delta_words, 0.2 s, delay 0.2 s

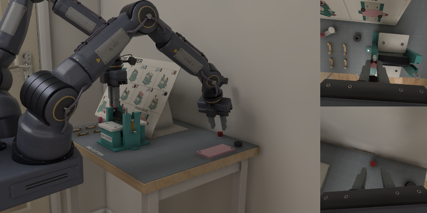R 216 375 1272, 24 89 39, 85 0 -53, 33. L -161 287 1247, 1 100 -1, 62 -1 -79, 15. Base. Camera 422, 0 23 97, 100 -1 0

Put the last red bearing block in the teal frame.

R right 8 down 25 away 15 tipaway 2 tipright 1 L left 1 down 1 tipaway 0 close 14 B500500500
